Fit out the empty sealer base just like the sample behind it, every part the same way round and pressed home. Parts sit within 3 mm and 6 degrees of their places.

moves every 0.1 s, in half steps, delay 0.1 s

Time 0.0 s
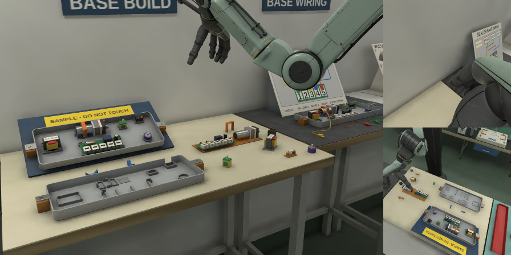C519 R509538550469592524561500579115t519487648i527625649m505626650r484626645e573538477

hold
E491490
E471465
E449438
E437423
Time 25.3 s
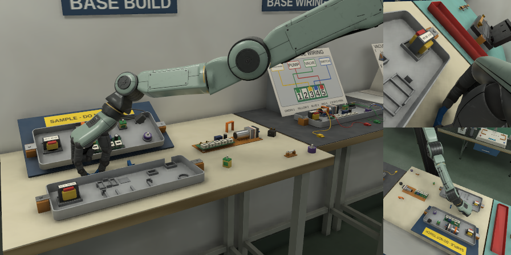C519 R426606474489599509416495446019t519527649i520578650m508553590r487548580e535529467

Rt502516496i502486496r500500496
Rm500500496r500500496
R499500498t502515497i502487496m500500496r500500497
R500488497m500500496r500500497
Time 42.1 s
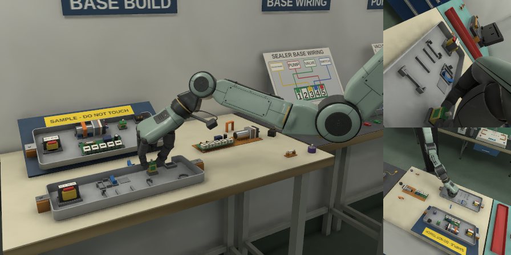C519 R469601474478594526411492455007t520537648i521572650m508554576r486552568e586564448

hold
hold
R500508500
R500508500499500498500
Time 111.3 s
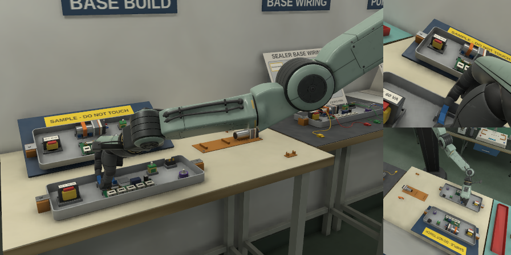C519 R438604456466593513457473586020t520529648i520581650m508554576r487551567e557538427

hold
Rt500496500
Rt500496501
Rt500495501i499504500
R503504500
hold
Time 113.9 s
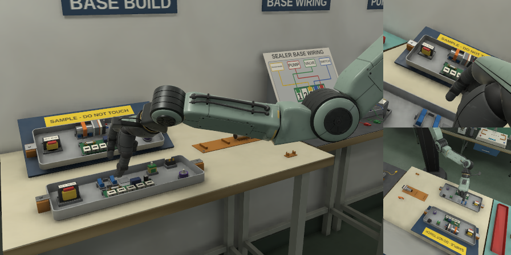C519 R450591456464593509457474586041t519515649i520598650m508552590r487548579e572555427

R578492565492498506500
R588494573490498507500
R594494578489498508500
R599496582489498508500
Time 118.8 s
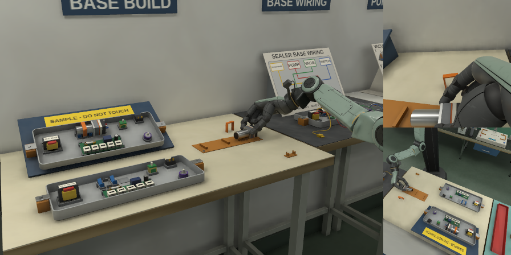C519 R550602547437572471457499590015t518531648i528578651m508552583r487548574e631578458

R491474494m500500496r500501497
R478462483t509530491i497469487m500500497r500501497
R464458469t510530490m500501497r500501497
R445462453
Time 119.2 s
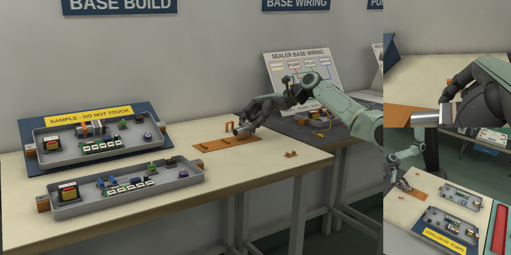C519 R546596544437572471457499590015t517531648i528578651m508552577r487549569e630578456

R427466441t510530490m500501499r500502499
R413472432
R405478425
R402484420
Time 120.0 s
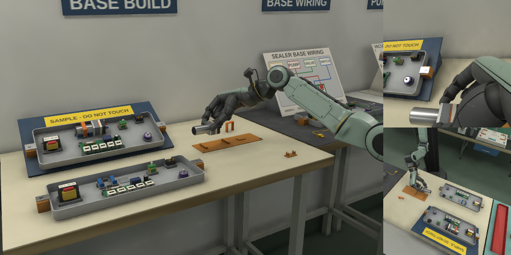C519 R508587512437572471457499590016t522530649i527578651m508554576r487551568e619578448

R403496421
R403498421
R403500421
R402502420
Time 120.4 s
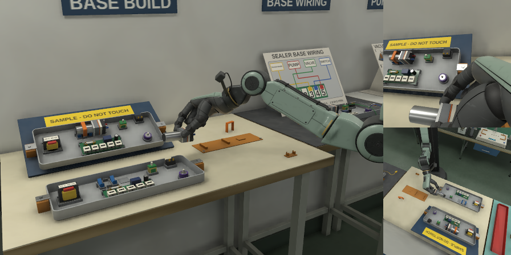C519 R489587497437572471457499590017t524530649i527578651m508554576r487551567e611576446

R403504421
R407506426
R414508431
R425512438
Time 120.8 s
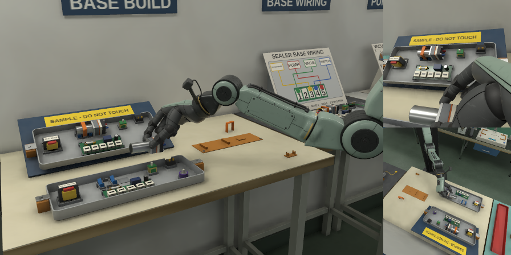C519 R467588479437572471457499590017t524530649i527578651m508554576r487551567e598572443

R436516447
R450520460
R462524470t506531490
R477526485
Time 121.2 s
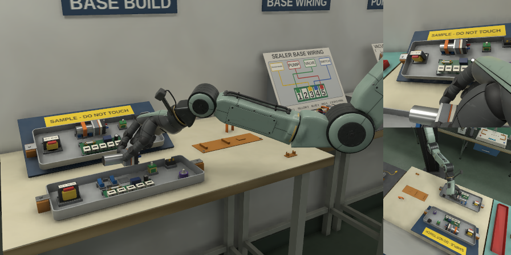C519 R451592465437572471457499590017t524530649i527578651m508554576r487551567e586566439

R490524492
R497512500
hold
hold
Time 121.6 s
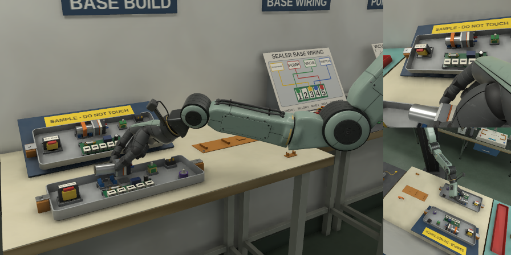C519 R449596464437572471457499590017t527530649i527578651m508554576r487551567e585565439

R501500502
R501498502
R504486502
R512474504
R531466513
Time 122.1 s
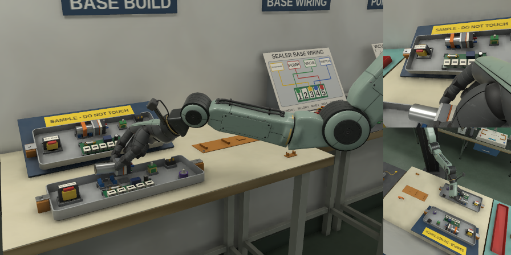C519 R449594464437572471457499590017t527530649i527578651m508554576r487551567e586566439

R551466520500498500500
R575472530500496500500
R594480536502496499500t502531490
R608488542500494497500
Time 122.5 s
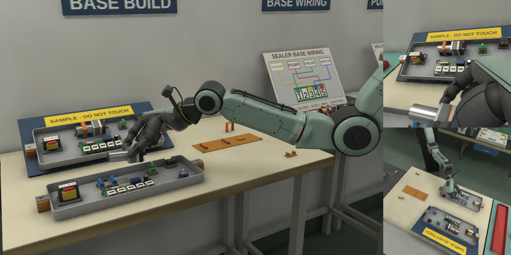C519 R460588468437572471456498590017t527529649i527578651m508554576r487551567e594570440

R617492545499494498500
R621496547500494500500
R621500547502494499500
R621506547500494497500
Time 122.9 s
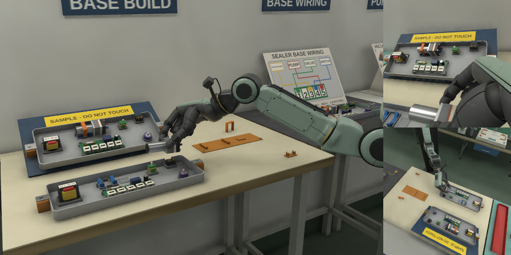C519 R485586478439573469453498588017t527530649i527578651m508554576r487551567e613577440

R620512545500494497500
R614516544500494497500
R608520542502494499500
R594526536
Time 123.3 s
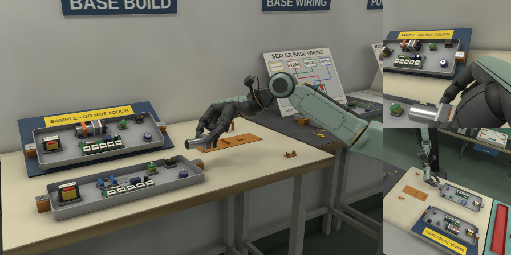C519 R511588489441574467450498586017t527530649i527578651m508554576r487551567e629581437

R581530531500496497500
R562534525
R544536518
R526534509
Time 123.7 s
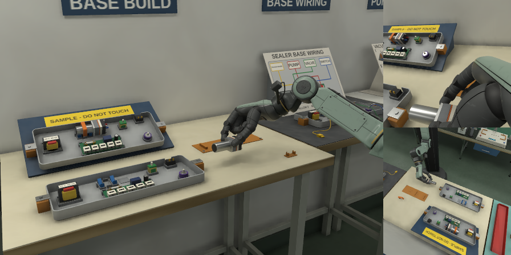C519 R529595496442574466447497585017t526530649i527578651m508554576r487551567e638582432

R512528504
R506516501
hold
hold
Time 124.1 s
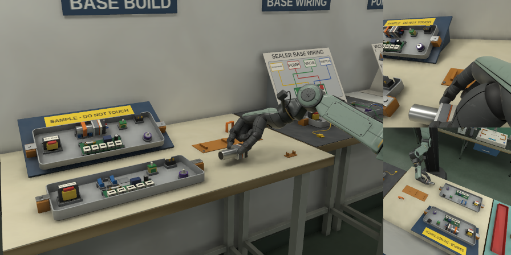C519 R533601497443575466447498585017t526530649i527578651m508554576r487551567e640582430

R501502502
R500506503503498500500
R498510501
R500512500
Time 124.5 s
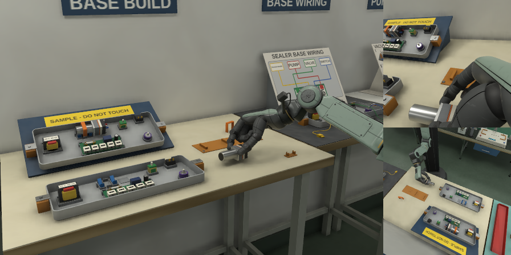C519 R533602497443575467446497584017t526530649i527578651m508554576r487551567e640582430

R502512499
R500508500
R500506500
R500506500
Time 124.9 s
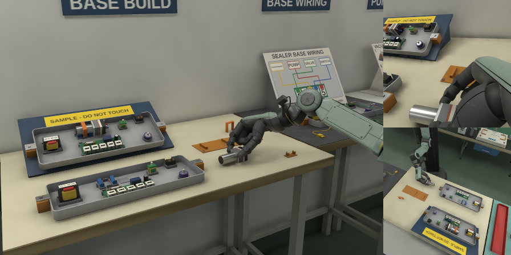C519 R533604497443575467446496584017t527530649i527578651m508554576r487551567e640582429

Rt501531490
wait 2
Rt500516496i498482494
R500504500t501500500i500499500
R500502500t500499500i501500500
R502502499i501501500
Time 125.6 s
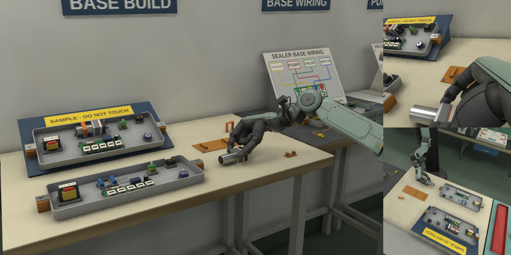C519 R533604497443575467446496584019t527528649i526579651m508554576r487551567e640582430

R502496499t500500499
R502486499i500501500
R506472498t499496500i500504500m500500501r500500501
R517460496t496493500i498510499m500499506r500498506
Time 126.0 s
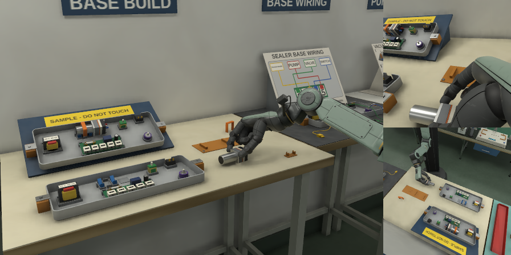C519 R533602497443575467446497584021t527527648i527581651m508554576r487551567e640582429

R530462491t495491500i495512499m500500507r500497508
R540470487t495491500i495512499m500500507r500497508
R527484490t496493500i495508500m500500507r500499506
Rt497496500m500499506r500500504
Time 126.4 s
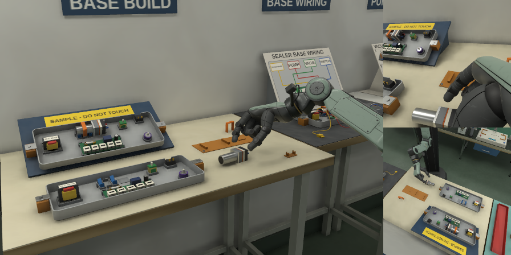C519 R539595496443575467447496584036t522518648i523593650m508553583r487548575e643582427

R500500500
Rt499500500m500500502r500500502
Rt500499500i500501500
R500492500498502501500t500498500i500503500
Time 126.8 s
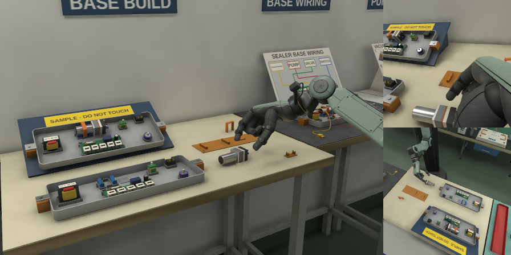C519 R540594495443575467446497584041t519514648i520598650m508552589r487548579e643582426

R499486498
R499490498497504502500
R498496497495504503500
R498500497495502503500
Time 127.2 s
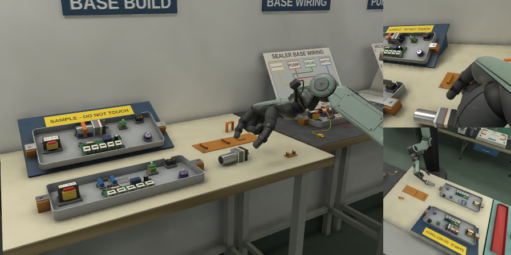C519 R540592495441574467448497585044t520513648i520600650m508552589r487548580e643582426

hold
hold
hold
R485506506t500505500i500497500
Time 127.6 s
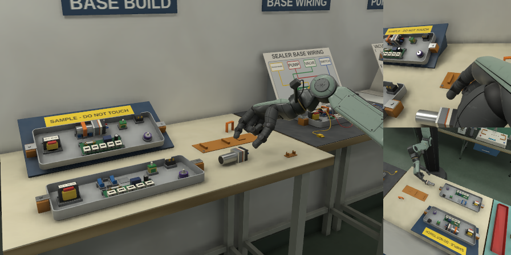C519 R540592494440572466449499586045t520513648i520600650m508552589r487548580e643582426

R470514509t500506500i500496500
R465524510i500496500
R473530510t500504500i500495500
R483532504t500504500i500495500
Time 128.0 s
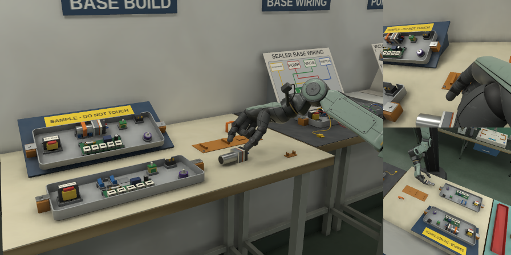C519 R534596496440572465449499586037t520518648i520596650m508552589r487548580e641582429

R494528502i500495500
R500522500t500503500i500495500
R500516500t500503500i500495500
Rt500503500i500494500
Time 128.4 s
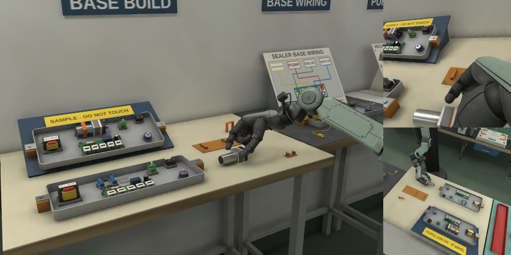C519 R532602497440572465449499586029t519522648i520589650m508552589r487548580e641582429

R500502500t500503500i500494500
Rt500503500i500494500
Rt500503500i500494500
Rt500504500i500494500
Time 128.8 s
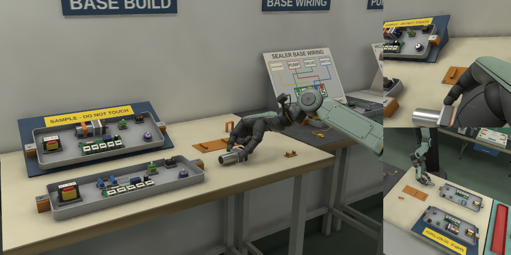C519 R532602497440572465449498586023t519525648i520583650m508552589r487548580e641582429

Rt500504500i501494500
Rt500504500i500498499
Rt500505499i501493498r500500499
Rt501516496i503482494m500500497r500500497
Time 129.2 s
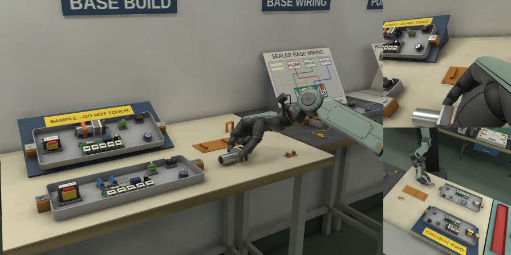C519 R532602497440572466449499586019t520528649i520580650m508553589r487548580e641582429

Rt503527492i505472490m500500496r500500496
Rt503529491i505470489r500500496
Rt503529491m500500496r500500496
R500496500m500500496r500500497
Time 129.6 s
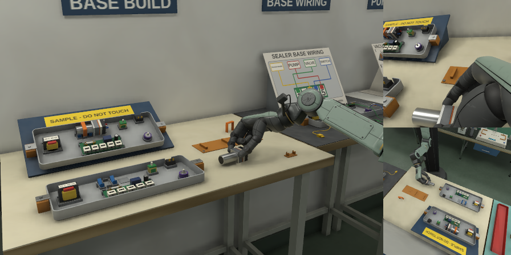C519 R532603497440572465449499586017t520529648i520578650m508553586r487548575e641582429

R497484500m500500496r500500497
R493470497m500500496r500501497
R477458492
R457454484500502500500m500500496r500501497
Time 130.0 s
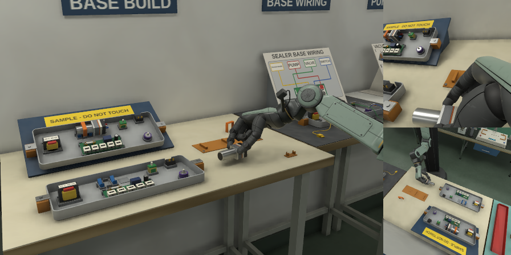C519 R530597496440572466449499586017t519530648i520578650m508553580r487549571e639582431

R433456474
R413462466500502500500
R395470459500504500500m500501498r500502498
R385478454
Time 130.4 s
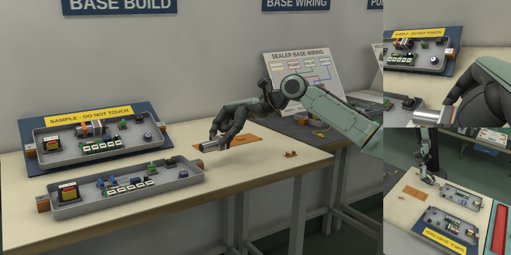C519 R511589489439572467451499587017t519530648i520578650m508553577r487550568e630581437

R382484454498504501500
R380490455
R379496453501504502500
R382500454501504502500
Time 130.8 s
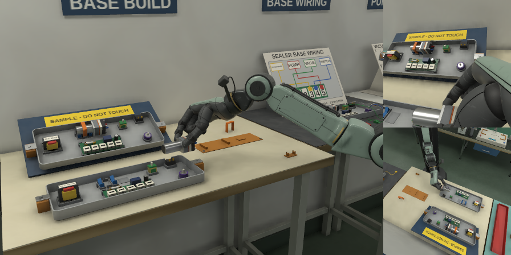C519 R484587478439572468453499588017t519530648i520578650m508554576r487551567e612577440

R386504456501504502500
R392506458501504502500
R406512464
R420516470498504501500
